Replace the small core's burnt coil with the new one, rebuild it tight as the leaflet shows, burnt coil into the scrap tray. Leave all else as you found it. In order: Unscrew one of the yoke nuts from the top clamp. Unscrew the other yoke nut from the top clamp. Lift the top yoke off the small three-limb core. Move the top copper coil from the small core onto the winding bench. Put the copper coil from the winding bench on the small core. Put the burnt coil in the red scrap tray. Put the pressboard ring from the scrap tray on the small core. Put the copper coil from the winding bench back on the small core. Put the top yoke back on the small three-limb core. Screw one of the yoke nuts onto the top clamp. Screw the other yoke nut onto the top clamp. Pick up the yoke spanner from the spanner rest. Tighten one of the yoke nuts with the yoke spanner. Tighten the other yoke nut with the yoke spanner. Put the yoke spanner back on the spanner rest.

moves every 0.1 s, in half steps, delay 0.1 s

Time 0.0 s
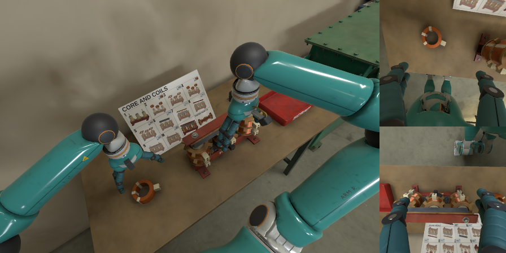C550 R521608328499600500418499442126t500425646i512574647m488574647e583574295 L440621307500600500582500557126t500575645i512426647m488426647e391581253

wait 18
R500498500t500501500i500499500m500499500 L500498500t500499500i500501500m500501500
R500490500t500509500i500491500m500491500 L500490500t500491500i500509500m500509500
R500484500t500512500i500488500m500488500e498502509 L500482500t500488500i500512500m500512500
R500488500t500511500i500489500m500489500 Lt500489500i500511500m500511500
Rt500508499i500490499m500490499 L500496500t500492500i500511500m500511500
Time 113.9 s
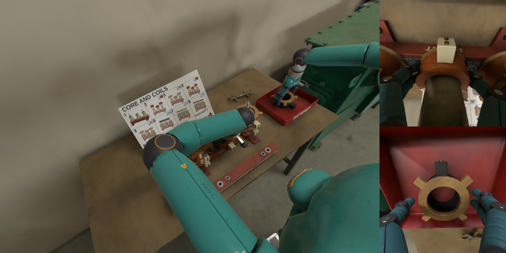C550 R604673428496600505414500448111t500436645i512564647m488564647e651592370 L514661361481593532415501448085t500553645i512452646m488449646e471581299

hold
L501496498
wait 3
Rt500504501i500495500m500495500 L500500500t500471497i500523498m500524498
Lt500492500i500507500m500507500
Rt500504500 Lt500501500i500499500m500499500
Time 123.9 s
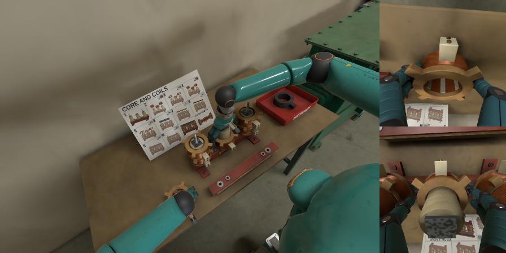C550 R513655362496600506415500447111t500436645i512563647m488563647e588590369 L462680303481593532415501447085t500555645i512454646m488451647e439585232

R500440500 L500488500
R500412500 L499466502
R503400499e501442498 L501438503
R504392500 L503410502
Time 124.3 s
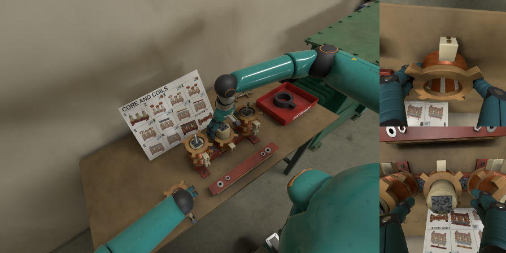C550 R513642362496600505415500447111t500436645i512563647m488563647e588585370 L462675303481593532415501447085t500555645i512454646m488451647e439583231

R510398504 L505396503
R526420511503500502500 L504390505
R547444519505502503500 L506390509
R573470530509500505500 L511390513e511456490
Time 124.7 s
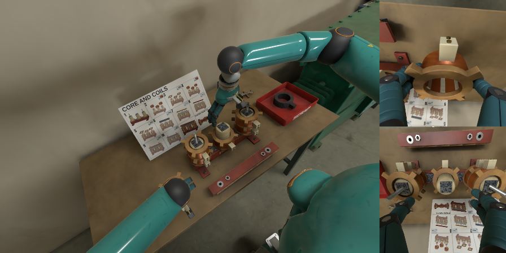C550 R516622364495600507415500447111t500436645i512563647m488563647e591573370 L463654303481593532415501447085t500555645i512454646m488451647e440573225

R592488538510500506500e553492514 L511392516e510458495
R602498541510500506500e612492520 L513394517e509462501
R603502542511500509500 L516400519e509468508
R605502543512500507500 L524412526e505478526
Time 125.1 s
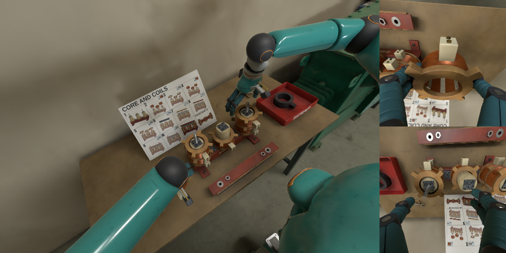C550 R536620372490598515415500447111t500436645i512563647m488563647e610570374 L466633306481593532415501447085t500555645i512454646m488451647e443564223

R603496542512500507500 L531420538e505476545
R603500542510500506500 L541442548e505476569
R602502541510500506500 L549458558e508476582
R599500542510500506500 L557474568
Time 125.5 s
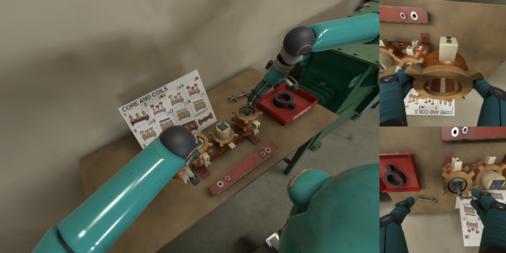C550 R558619381485596524415500447111t500436645i512563647m488563647e637570373 L473618315481593532415501448085t500555645i512454646m488451647e443559232

R596504538511500505500 L564488572
R579498532510500504500 L568492577
R558500524507500504500 L570494578
R530500512 L570494578e542492603
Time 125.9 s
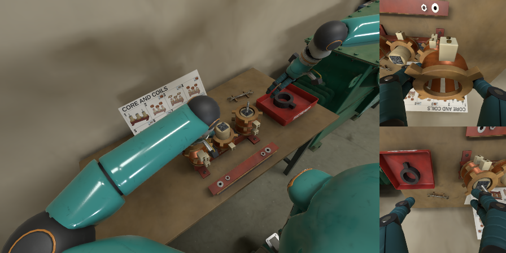C550 R575619388482594530415500447111t500436645i512563647m488563647e659568364 L485616329481593532415501447085t500555645i512454646m488451647e447556254

L570494578e552492600
R500500500 L570496578502500501500e557494594
L570494578e562498587
L569498575e562500578
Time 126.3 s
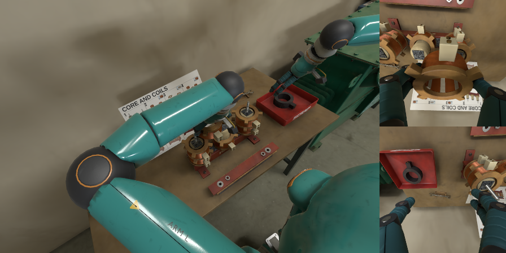C550 R578619390480593532415500447111t500436645i512563647m488563647e663568361 L502616348481593532415500447085t500555645i512454646m488451647e457555276

L563506569e560508570
L545530549e543520552
L527550528e522526532
L510560511e506532520
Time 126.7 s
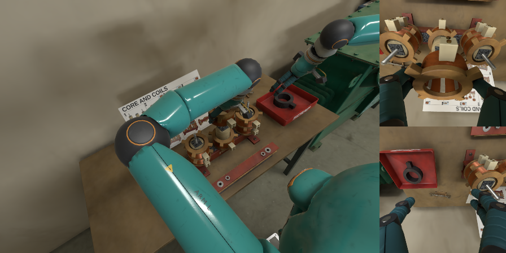C550 R579619390480593532415500447111t500436645i512563647m488563647e663568361 L513621361481593532415500447085t500555645i512454646m488451647e470557291

L502548501e500528512
L499524497e498512503
hold
hold
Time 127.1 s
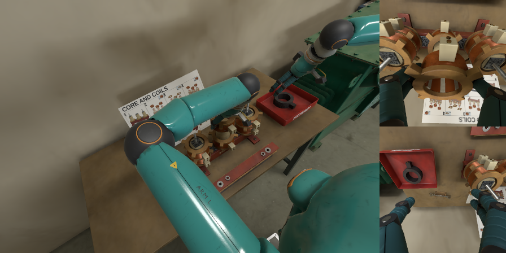C550 R578619390480593532415500447111t500436645i512563647m488563647e663568361 L514630362481593532415501447085t500555645i512454646m488451647e470563294

hold
hold
hold
L503510499500494500500
L506526499500490500500
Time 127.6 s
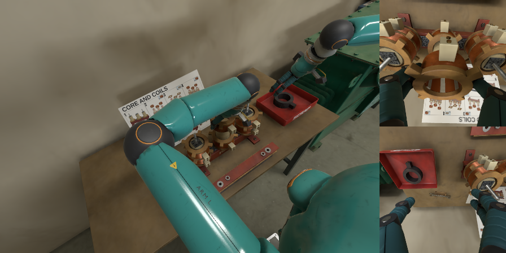C550 R578619390480593532415500447111t500436645i512563647m488563647e663568362 L514630362481593532415501447085t500555645i512454646m488451647e470563294

L504532498499492502500
L501530498
L501532498
L501534498
